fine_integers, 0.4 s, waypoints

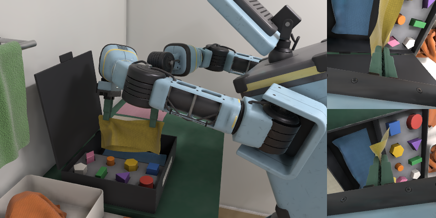R 447 182 194, -10 31 -94, -28 90 33, 2. L 606 232 192, -11 32 -94, -30 89 34, 2. Base. Camera -6 925 629, 45 -80 -40, -86 -51 6
44661,18206,19397,4653,-30103,-5060,231,60648,23159,19196,4841,-30045,-5208,240,0,0,0

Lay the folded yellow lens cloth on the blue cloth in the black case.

44320,19270,12163,4649,-30121,-5121,431,60301,24248,11983,4871,-30045,-5170,499,0,-1,-1
